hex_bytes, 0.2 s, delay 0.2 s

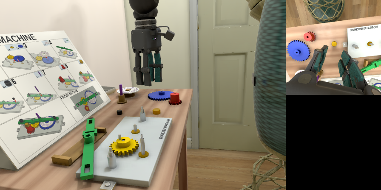R 8 151 680, -1 100 -1, -63 -1 -77, 43. Camera 268, -2 29 96, 100 8 0

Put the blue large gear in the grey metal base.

6FD59D8738008008009DA
